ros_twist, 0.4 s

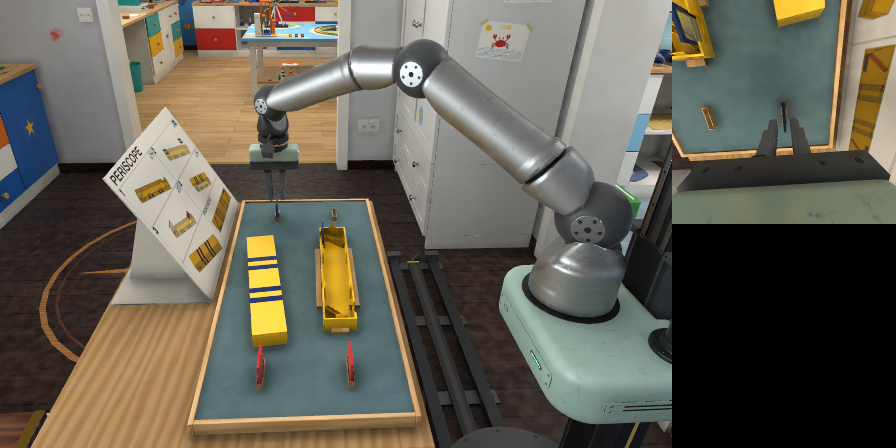R 586 -385 82, 0 0 -100, 100 0 0, 18. Camera 515 708 609, -6 -87 -49, -100 6 1

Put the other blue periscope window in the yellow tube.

twist: {linear: {x: 0.000, y: 0.000, z: -0.014}, angular: {x: 0.00, y: 0.00, z: 0.00}}
gripper: {position: 0.018}
